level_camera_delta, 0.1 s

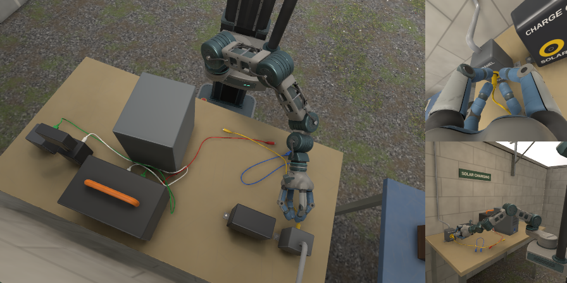R 367 840 113, -5 39 -92, 0 92 39, 24, tips 0 -21 158, 21 0 158, 0 22 158, -22 0 158. Base. Camera 922, 8 90 42, 100 -9 0

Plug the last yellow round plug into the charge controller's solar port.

R484489539512516500502t500499500i500500500m500501500r500500500 B500500500
